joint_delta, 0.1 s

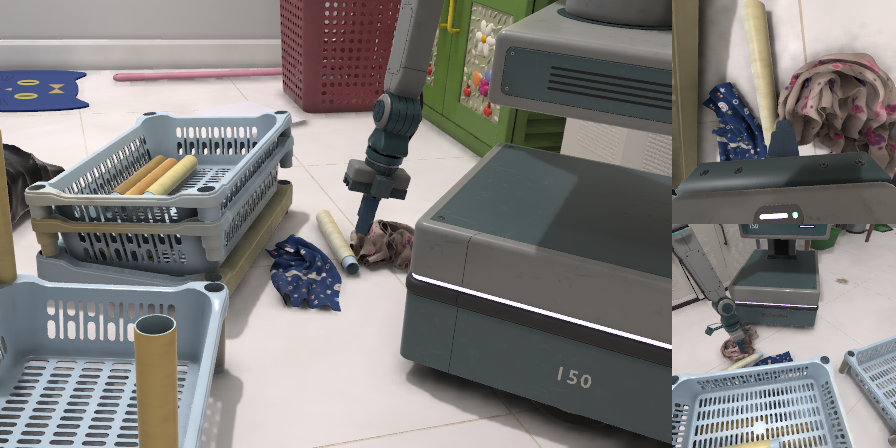R joints 36 92 13 94 8 -10 6, 453 -118 62, 16 13 -98, -75 -62 -21, 0. Torso joints 125. Camera -63 1146 672, 38 -83 -41, -90 -44 7

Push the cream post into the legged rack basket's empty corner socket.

R503511502491496497498501
